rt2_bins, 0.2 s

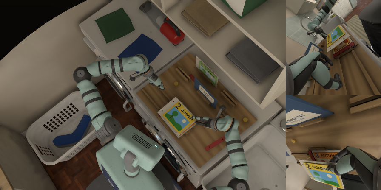R 476 67 942, -52 85 -4, 1 -4 -100, 0, tips 13 32 104, 17 44 106, 4 45 105. L 442 325 945, 0 -1 -100, -34 94 0, 18, tips 14 -18 91, 14 -60 92, 5 -37 62. Base. Camera 144 -268 2485, 13 36 -92, 78 -61 -13

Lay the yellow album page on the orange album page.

0 128 129 126 124 129 126 255 128 128 128 128 128 128 128 128 128 128 128 128 128 128 128 199 128 128 128 128 128 128 128 128 128 128 128 128
